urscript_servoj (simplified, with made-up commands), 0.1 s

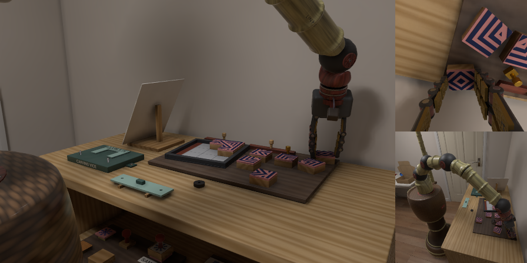R joints 13 56 17 51 21 41 -55, 883 -133 48, 32 16 -93, -47 88 -1, 49. Torso joints 281. Base. Camera 14 -480 319, 70 68 -24, 69 -72 -1
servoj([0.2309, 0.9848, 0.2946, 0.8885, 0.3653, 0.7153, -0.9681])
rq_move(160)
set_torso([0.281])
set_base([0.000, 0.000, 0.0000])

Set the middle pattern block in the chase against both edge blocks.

servoj([0.2307, 0.9718, 0.2899, 0.8931, 0.3594, 0.7281, -0.9603])
rq_move(171)
